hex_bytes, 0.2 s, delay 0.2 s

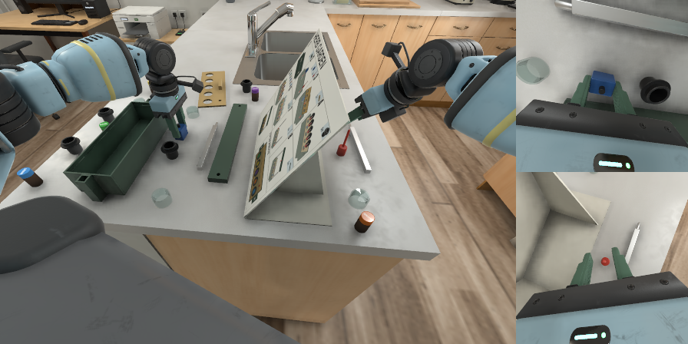R 240 308 474, -26 81 52, 89 0 45, 36. L -238 400 550, 1 100 1, -17 2 -99, 39. Base. Head 26 47. Camera 1343, 0 73 68, 100 0 0

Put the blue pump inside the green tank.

800800800800800800AC78027F9683800800800FFF800800800800800
